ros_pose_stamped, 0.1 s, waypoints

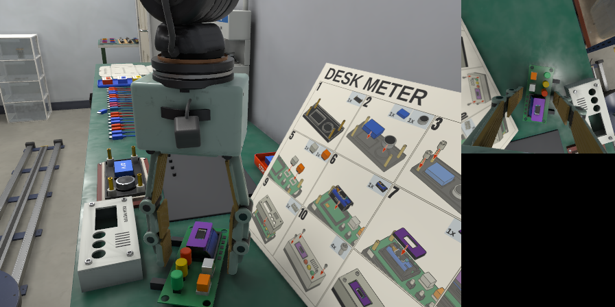R 978 129 33, 0 0 -100, -92 -40 0, 86. Base. Camera 1214 -178 346, -48 79 -40, 85 52 1
pose: {position: {x: 0.9781, y: 0.1287, z: 0.0325}, orientation: {x: 0.838, y: -0.546, z: -0.002, w: 0.000}}
gripper: {position: 0.0861}
base: {forward: 0.0000, left: 0.0000, turn_left: 0.000}

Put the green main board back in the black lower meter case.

pose: {position: {x: 0.9780, y: 0.1286, z: 0.0298}, orientation: {x: 0.839, y: -0.545, z: -0.002, w: 0.002}}
base: {forward: 0.0001, left: -0.0001, turn_left: 0.000}
